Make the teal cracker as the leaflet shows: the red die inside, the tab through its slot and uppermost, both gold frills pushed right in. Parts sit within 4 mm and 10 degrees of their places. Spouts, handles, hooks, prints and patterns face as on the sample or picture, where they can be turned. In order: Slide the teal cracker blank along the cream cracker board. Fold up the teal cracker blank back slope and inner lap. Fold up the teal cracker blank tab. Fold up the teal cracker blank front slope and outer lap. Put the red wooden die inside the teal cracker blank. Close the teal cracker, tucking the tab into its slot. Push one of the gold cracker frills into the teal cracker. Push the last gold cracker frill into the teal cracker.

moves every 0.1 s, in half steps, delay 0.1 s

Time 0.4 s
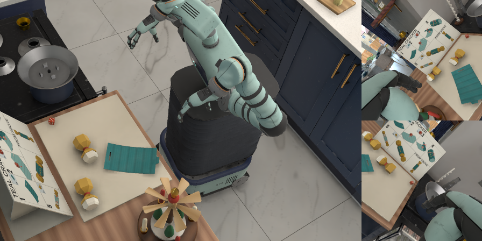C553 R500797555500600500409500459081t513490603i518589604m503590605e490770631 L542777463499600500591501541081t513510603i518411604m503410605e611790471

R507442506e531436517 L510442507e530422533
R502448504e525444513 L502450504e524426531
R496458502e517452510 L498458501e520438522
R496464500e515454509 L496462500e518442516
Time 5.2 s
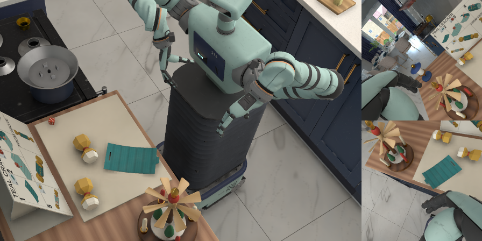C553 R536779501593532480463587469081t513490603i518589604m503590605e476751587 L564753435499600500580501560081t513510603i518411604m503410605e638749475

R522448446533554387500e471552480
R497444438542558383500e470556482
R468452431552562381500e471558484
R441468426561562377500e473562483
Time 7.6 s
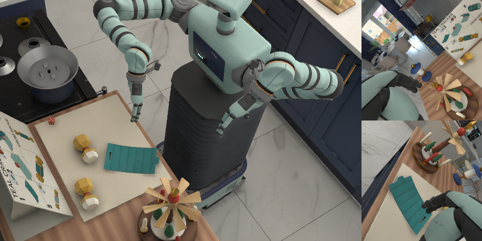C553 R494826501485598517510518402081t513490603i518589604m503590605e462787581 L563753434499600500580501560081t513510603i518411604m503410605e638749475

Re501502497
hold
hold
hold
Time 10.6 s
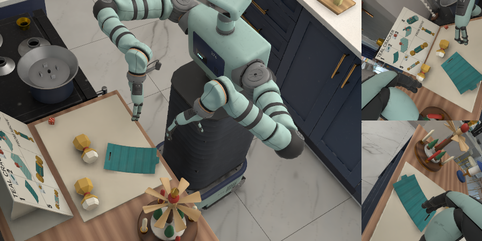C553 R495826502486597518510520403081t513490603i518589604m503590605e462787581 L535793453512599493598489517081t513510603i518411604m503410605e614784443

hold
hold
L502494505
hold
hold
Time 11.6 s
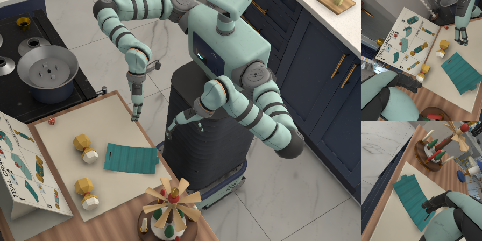C553 R495826502486597518510520402081t513490603i518589604m503590605e462787581 L535794454512599493598489517081t513510603i518411604m503410605e614784443

R499516503 L485548505499508498500
R499524503 L476566506498510496500
R499532503 L470582507498514496500
R499538503 L468594507498516496500
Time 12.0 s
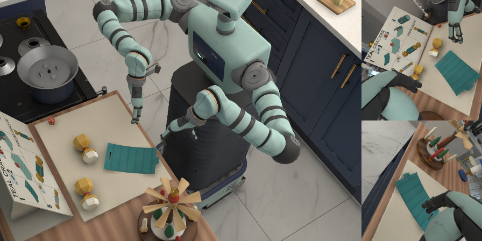C553 R494832502486597518510520402081t513490603i518589604m503590605e462791581 L530809454514599491599487508081t513510603i518411604m503410605e612792441

R502546504 L466598508498516496500
R502550504 L466598508498516496500e466576497
R499546503 L468598507498516495500e466580502
R499542503 L468596507498516496500
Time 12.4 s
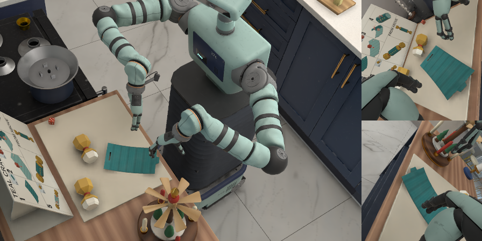C553 R494843502486597519510520403081t513490603i518589604m503590605e461798581 L523832455516598488598483496081t513510603i518411604m503410605e605808441

R502534504 L471586508498514496500
R502526504 L475572507497512497500
R499518503 L481552506497510499500
R499510503 L489532505499506498500
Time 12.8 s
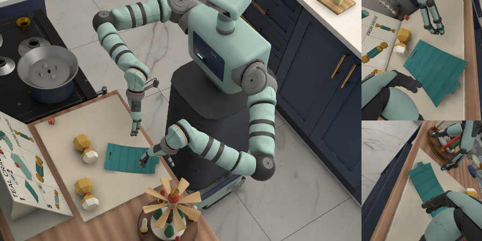C553 R494850502486597518510520403081t513490603i518589604m503590605e461802581 L517849456518597486597480487081t513510603i518411604m503410605e601820443

R502504504 L495512504
hold
hold
hold
hold
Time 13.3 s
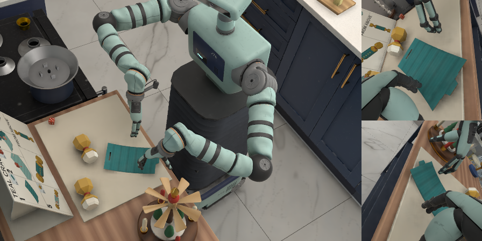C553 R494851502486597518510520402081t513490603i518589604m503590605e461803581 L516851456518597486597480486081t513510603i518411604m503410605e600821443

hold
hold
L501496502
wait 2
Lt504498501i500498499
Lt528480501i501489495m500493499
Lt548454491i502481490m500483496
Lt546431474i504472480m500468486
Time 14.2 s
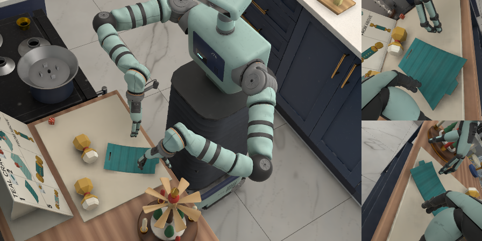C553 R494851502486597518510520402081t513490603i518589604m503590605e461803581 L516851456518597486597480486079t538495605i519403601m503404604e600821443

Lt516423461m500469483
Lt490440465m500483489
Lt481465479m500492493
Lt490487491i501496495m500495495
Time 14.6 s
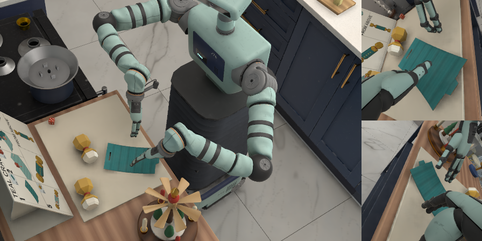C553 R494851502486597518510520402081t513490603i518589604m503590605e461803581 L516851456518597486597480486026t554418565i521384587m503376590e600821443

Lt493495498m500496496
Rt504502501i500502499 Lt495498500m500497497
Rt528520501i501511495m500507499 Lt496498500
Rt548546491i502519490m500517496
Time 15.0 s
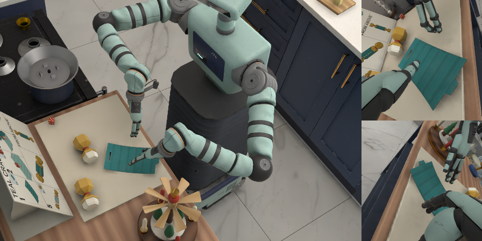C553 R494851502486597518510520402081t519493604i518590604m503591605e461803581 L516851456518597486597480486023t547413563i522383586m503371586e600821443

Rt546569474i504528480m500532486 Li500497496
Rt516577461m500531483
Rt490560465m500517489
Rt481535479m500508493
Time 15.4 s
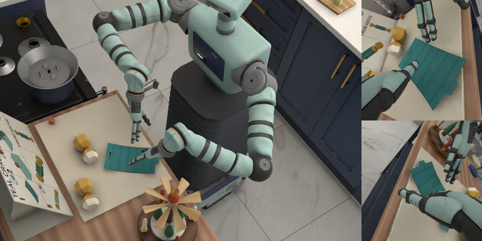C553 R494851502486597518510520402035t562572572i521615588m503624590e461803581 L516851456518597486597480486023t547413563i522383586m503371585e600821443

Rt490513491i501504495m500505495
Rt494505497m500504496
R501502502t496502500 L501504502
R501514502 L503514501
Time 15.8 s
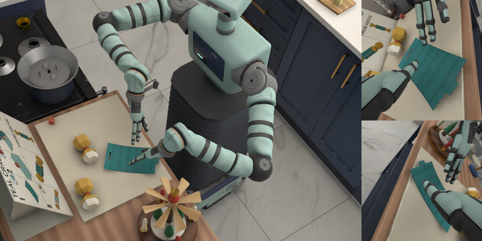C553 R494851502486597518510520402024t549586563i522617586m503628586e461803581 L516851456518597486597480486024t547413563i522383586m503371585e600821443

R501524502499500498500 L503524501
R501528502t499501499i500503496 L501530502501502502500
R501526502t499501499 L501526502e501530508
R501518502 L502518504498500501500
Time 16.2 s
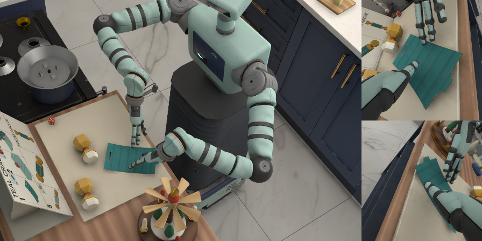C553 R494858502487597518510520402023t547587563i522617586m503628586e462808581 L516858455517597486597481485024t547413563i522383586m503371585e601826444

R502514504 L502514504
R502510504t501500500 L500510504
R502506505 L499506507
R500504511i501503497m501500501 L498504510i501497497m501501501
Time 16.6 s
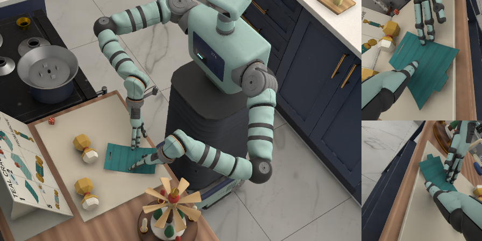C553 R495860502487598518510519402024t548587563i521618585m502629585e462810581 L516860456516598485597482486024t547413563i521382585m502370585e602828445

R499502518t498501500i501503496 L494502516501504497500i502497496
R499500527 L489502525501508497500i503497496
R499500538t499500500i501502497m502498502 L484500533499508498500i503498497m503502502
R500500544i501502496 L480500539498510496500i502498496
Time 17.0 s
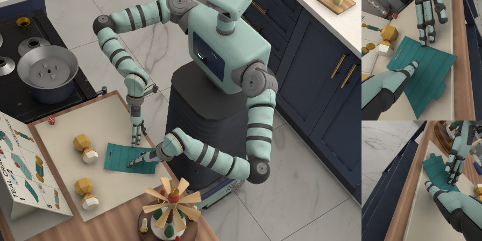C553 R494861507486598517510519402025t546588563i522619583m503631584e460810586 L514860460515598485597482482025t547413563i522380583m502370584e599829446

R496498545t501500500m502497503 L476500544498512496500i502498496m504502503
R492498545i501502496 L469500544499514498500i502498496
R487500545 L462500543501514497500i501498496
R482500543i500502498m501498502 L455500542500514496500i501498495m503503504
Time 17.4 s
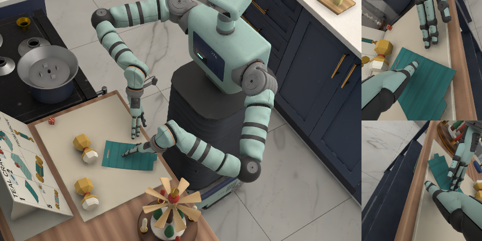C553 R493860516486598517510518402025t547587562i523620583m505629585e458809595 L507860469514598484595482474025t547413563i524380582m504370584e590830447

R476500539m500499501 L450500540498514496500i500498495
R471500533m499498502 L446500537499514498500i500498495
R466500526i500502497m499498501 L445500533499514498500i499498496m501502503e438508527
R463502521i500501498m498499500 L442502528499514498500i499498498e437506530
